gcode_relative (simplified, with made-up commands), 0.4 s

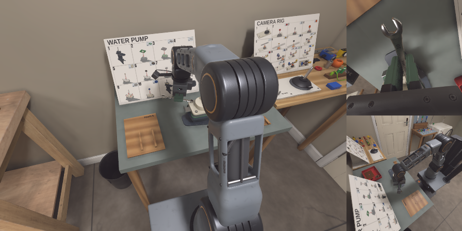R 521 -5 108, 2 5 -100, 95 -30 0, 10. Base. Head -14 49. Camera 16 147 590, 64 -16 -75, -25 -97 0

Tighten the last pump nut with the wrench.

G91 G1 X0.7 Y2.5 Z-9.8 A-7.3 B2.6 C-0.1 S0.1
